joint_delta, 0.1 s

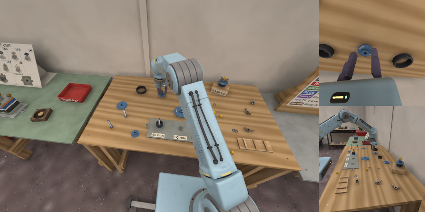R joints -28 52 -6 70 -12 69 -22, 637 270 68, -2 1 -100, -40 92 1, 36. Torso joints 508. Base. Camera 18 194 652, 65 8 -76, 12 -99 0

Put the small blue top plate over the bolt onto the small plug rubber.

R512553495399485552491500 B500500500
